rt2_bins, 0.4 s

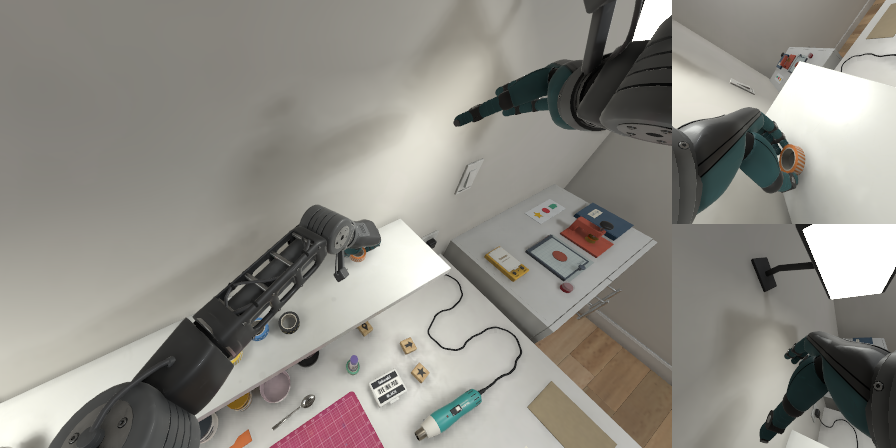R 452 -426 761, 79 12 -60, 18 -98 3, 96, tips 15 -12 123, 21 106 124, 4 106 125, -13 107 122. L 549 -292 389, 35 -4 -94, 10 99 0, 38, tips 15 -20 124, 21 -74 125, 4 -72 125, -12 -70 122. Base. Camera 228 -40 930, 58 -34 -74, -51 -86 0

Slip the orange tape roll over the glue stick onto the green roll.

0 128 128 128 128 128 128 0 128 128 128 128 128 128 128 128 128 128 128 128 123 129 143 128 128 128 200 128 123 128 128 131 127 128 131 128 128 130 128 128 128 128
